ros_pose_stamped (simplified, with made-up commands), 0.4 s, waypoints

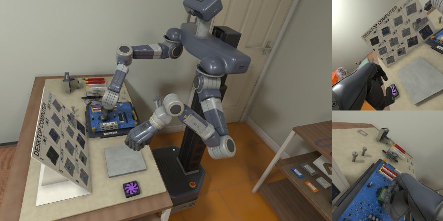R 518 -41 43, 4 -1 -100, -2 -100 1, 0, tips 17 36 107, 18 58 108, 6 44 74, -10 40 66, -22 39 60. L 433 351 182, 0 0 -100, -100 1 0, 10, tips 18 -29 107, 17 -64 108, 6 -44 74, -10 -40 66, -22 -39 59. Base. Camera 617 903 797, -37 -73 -58, -92 36 14
right_pose: {position: {x: 0.5182, y: -0.0413, z: 0.0430}, orientation: {x: 1.000, y: -0.010, z: 0.021, w: 0.007}}
right_gripper: {position: 0.0000}
right_thumb: {thumb_x: 0.0175, thumb_y: 0.0363, thumb_z: 0.1067}
right_index: {index_x: 0.0183, index_y: 0.0579, index_z: 0.1083}
right_middle: {middle_x: 0.0065, middle_y: 0.0438, middle_z: 0.0743}
right_ring: {ring_x: -0.0097, ring_y: 0.0403, ring_z: 0.0663}
right_little: {little_x: -0.0215, little_y: 0.0387, little_z: 0.0598}
left_pose: {position: {x: 0.4330, y: 0.3507, z: 0.1817}, orientation: {x: -0.704, y: 0.710, z: -0.001, w: 0.001}}
left_gripper: {position: 0.0097}
left_thumb: {thumb_x: 0.0178, thumb_y: -0.0294, thumb_z: 0.1066}
left_index: {index_x: 0.0175, index_y: -0.0644, index_z: 0.1082}
left_middle: {middle_x: 0.0065, middle_y: -0.0438, middle_z: 0.0742}
left_ring: {ring_x: -0.0099, ring_y: -0.0399, ring_z: 0.0659}
left_little: {little_x: -0.0216, little_y: -0.0388, little_z: 0.0593}
base: {forward: 0.0000, left: 0.0000, turn_left: 0.000}

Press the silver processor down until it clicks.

right_pose: {position: {x: 0.5177, y: -0.0399, z: 0.0287}, orientation: {x: 1.000, y: -0.010, z: 0.002, w: 0.001}}
right_thumb: {thumb_x: 0.0175, thumb_y: 0.0369, thumb_z: 0.1066}
right_index: {index_x: 0.0182, index_y: 0.0581, index_z: 0.1083}
right_middle: {middle_x: 0.0064, middle_y: 0.0437, middle_z: 0.0743}
right_ring: {ring_x: -0.0097, ring_y: 0.0404, ring_z: 0.0665}
right_little: {little_x: -0.0214, little_y: 0.0387, little_z: 0.0599}
left_pose: {position: {x: 0.4324, y: 0.3507, z: 0.1819}, orientation: {x: -0.704, y: 0.710, z: 0.000, w: 0.001}}
left_gripper: {position: 0.0099}
left_thumb: {thumb_x: 0.0177, thumb_y: -0.0294, thumb_z: 0.1066}
left_index: {index_x: 0.0173, index_y: -0.0641, index_z: 0.1081}
left_middle: {middle_x: 0.0065, middle_y: -0.0439, middle_z: 0.0745}
left_ring: {ring_x: -0.0100, ring_y: -0.0398, ring_z: 0.0656}
left_little: {little_x: -0.0214, little_y: -0.0388, little_z: 0.0593}
base: {forward: 0.0001, left: -0.0001, turn_left: 0.000}
